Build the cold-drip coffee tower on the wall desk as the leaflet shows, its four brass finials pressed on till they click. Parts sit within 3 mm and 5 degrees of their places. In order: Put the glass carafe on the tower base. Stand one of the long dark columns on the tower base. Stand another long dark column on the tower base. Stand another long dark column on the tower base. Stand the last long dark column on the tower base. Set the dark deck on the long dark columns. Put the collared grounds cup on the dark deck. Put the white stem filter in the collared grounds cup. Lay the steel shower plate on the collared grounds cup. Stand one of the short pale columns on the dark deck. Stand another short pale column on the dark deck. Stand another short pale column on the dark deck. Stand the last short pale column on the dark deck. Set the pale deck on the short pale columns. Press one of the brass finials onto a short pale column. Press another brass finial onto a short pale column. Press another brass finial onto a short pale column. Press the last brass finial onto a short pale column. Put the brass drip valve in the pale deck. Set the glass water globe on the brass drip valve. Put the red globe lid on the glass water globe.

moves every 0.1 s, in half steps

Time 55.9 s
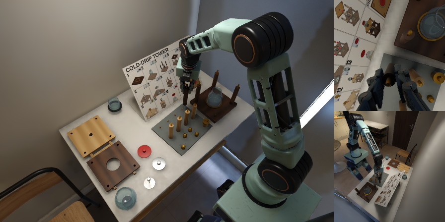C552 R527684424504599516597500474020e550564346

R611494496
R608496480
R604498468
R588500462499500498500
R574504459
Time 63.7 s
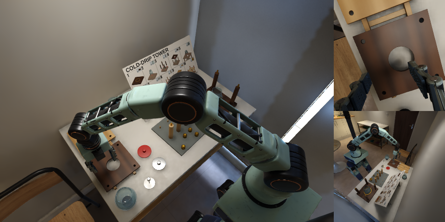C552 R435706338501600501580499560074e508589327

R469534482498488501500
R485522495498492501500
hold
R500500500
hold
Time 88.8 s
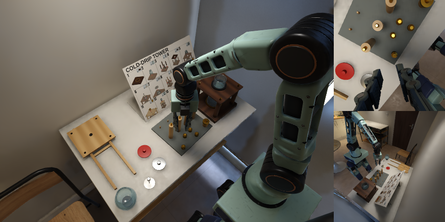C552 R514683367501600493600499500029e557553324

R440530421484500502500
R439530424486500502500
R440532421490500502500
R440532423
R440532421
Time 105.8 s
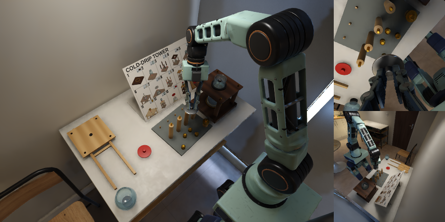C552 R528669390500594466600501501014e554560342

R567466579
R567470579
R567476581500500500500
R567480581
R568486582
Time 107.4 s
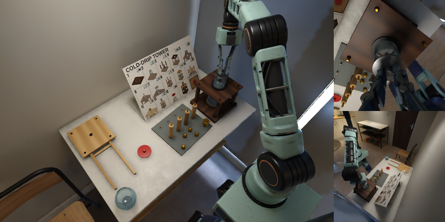C552 R565664435500594466600500500014e563579373

R499506498
R500508500
R500508500
R500510500
R500510500
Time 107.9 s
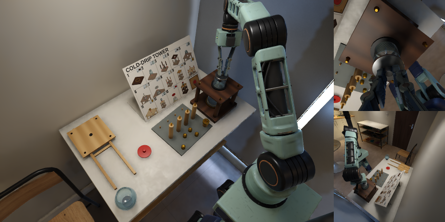C552 R565666435500594466600500500014e563579373

R500510500
R500510500
R500508500
R500508500
R500506500
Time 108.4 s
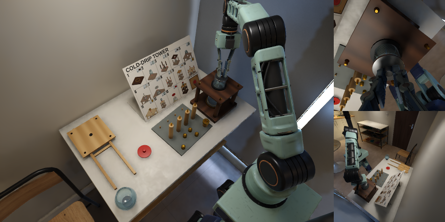C552 R565668435500594466600500500014e563580373

R500504500
R500504500
R500506500
hold
R500504500
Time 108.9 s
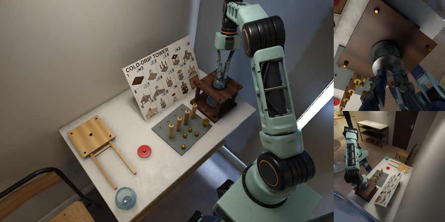C552 R565670435500594466600500500014e563580374

R500504500
R500504500
R500506500
R500508500
R500500500
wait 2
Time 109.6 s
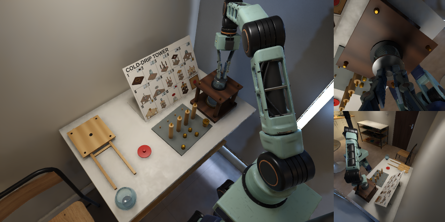C552 R565670435500594466600500500014e563580374

R500500500
hold
hold
R500500500500500500515
hold
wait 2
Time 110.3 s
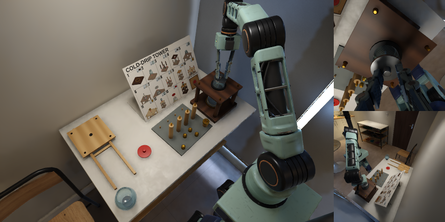C552 R565670435500594466600500500029e563580374

hold
R500494500
R500486500
R500478500
R497472499
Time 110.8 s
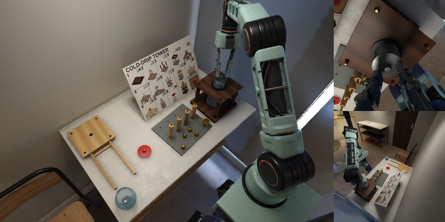C552 R565668435500594466600500500029e563580373

R493468494504500500500
R484468487508500499500
R464484469513500499500
R446510457515500500510
R436532448517500500500
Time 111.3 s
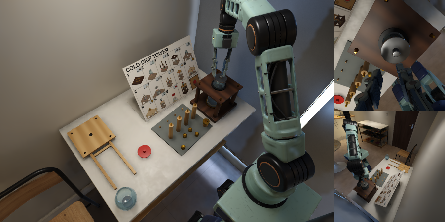C552 R558663429500597475600500500031e561570362

R432546445520500501500
R432554444522500500500
R436556448522500500500
R442554454518500501500
R453550463515500500500
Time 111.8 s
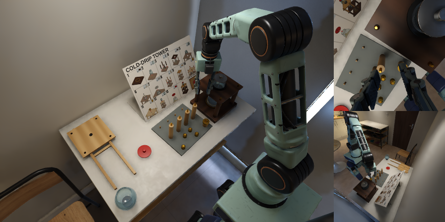C552 R540677414500600494600500499039e556561346

R469540476511500500500
R481530484507500501500
R493516492
hold
R500500500500500500500
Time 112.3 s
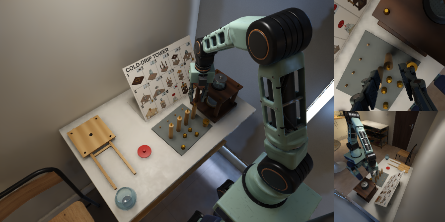C552 R536684410500600500600500499039e554560343

hold
R500502500
R498514501
R496528502500498500500
R496542502
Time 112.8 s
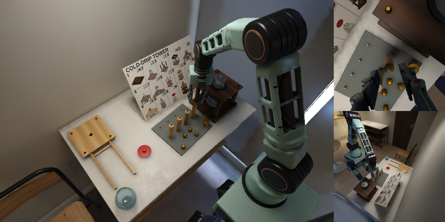C552 R535688410500600500600500500039e553561345

R500550500
R500552500
R500548500
R500538500
R500526500
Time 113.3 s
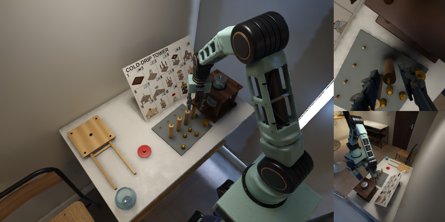C552 R535701410500600500600500500039e549567351

R499516498
R499508498
hold
hold
R500500500502500499471
hold
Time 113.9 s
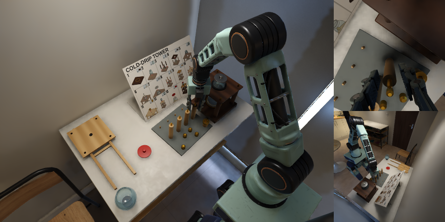C552 R535702410500600500600500500038e549567352

R500500500500500500500
hold
hold
hold
hold
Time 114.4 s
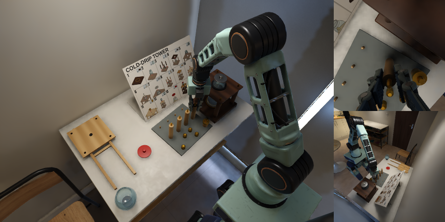C552 R535703410500600500600500500020e549567352

R500494500
R500486500
R500474500
R500466500
R500460500
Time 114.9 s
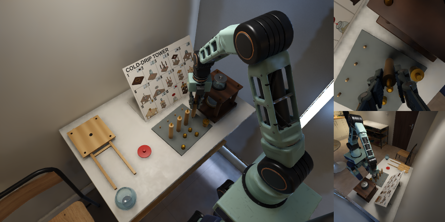C552 R535696410500600500600500500020e550565350

R499456503
R500446506
R499434509
R499422520
R502412532
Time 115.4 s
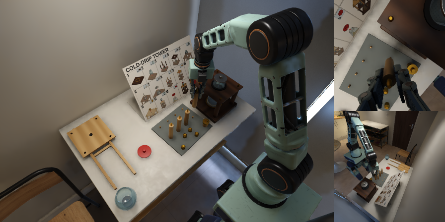C552 R535678414500600501600500500020e555560343

R504410546
R508416557
R514428566
R520438576
R529448581
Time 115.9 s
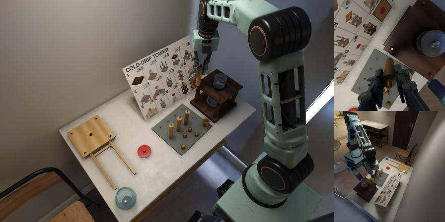C552 R538657431500600500600500500020e556562347

R539456586
R549468584
R559478582
R568488576
R574498569
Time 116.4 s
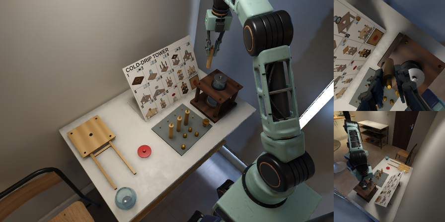C552 R554650453500600500600500500020e560572364

R573510557
R570522545
R550528527
R525530514
R510524504
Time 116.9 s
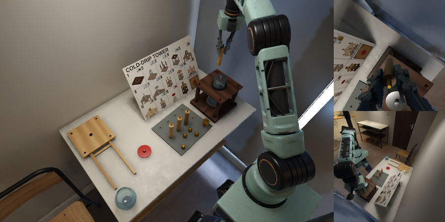C552 R567657462500600500600500500020e566579374

hold
hold
hold
hold
R499502498
R498504494
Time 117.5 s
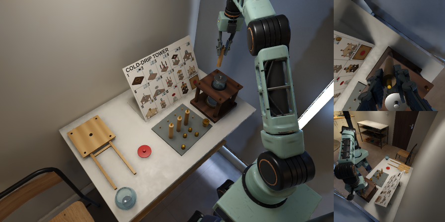C552 R568658461500600500600500500020e566579374

R498506490
R498506490
R499506492
R498506490
R499506492
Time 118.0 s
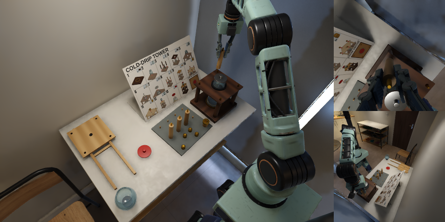C552 R567660459500600500600500500020e565577371

R500508496
R502510499
R500510500
R500510500
R500512500
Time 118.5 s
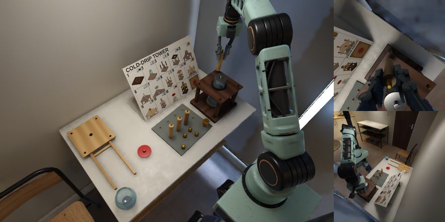C552 R567662458500600500600500500020e565577371

R500512500
R500510500
R500510500
R500508500
R500506500
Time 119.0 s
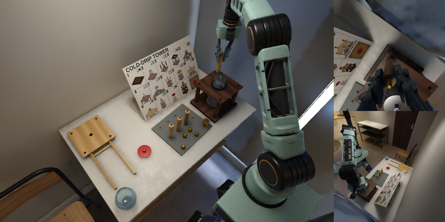C552 R567665458500600500600500500020e565578372

R500506500
R500506500
R500504500
R500504500
R500506500
R500508500
R500500500
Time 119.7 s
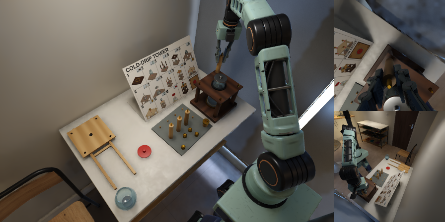C552 R567666458500600501600500500020e565578372

hold
hold
hold
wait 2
R500500500500500500516
hold
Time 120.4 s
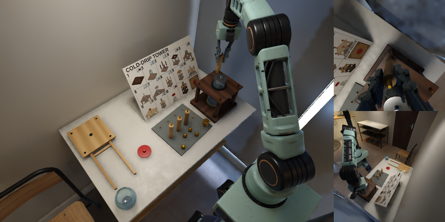C552 R567666458500600500600500500025e565578372

hold
hold
hold
R500492500
R500478500
R500464500
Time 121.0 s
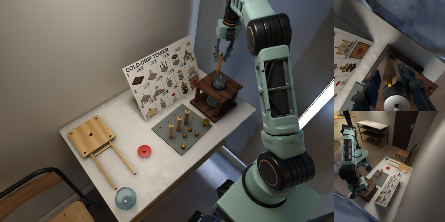C552 R567664458500600500600500500036e565577372

R500452500
R500448500
R499446498
R493454488
R483466474
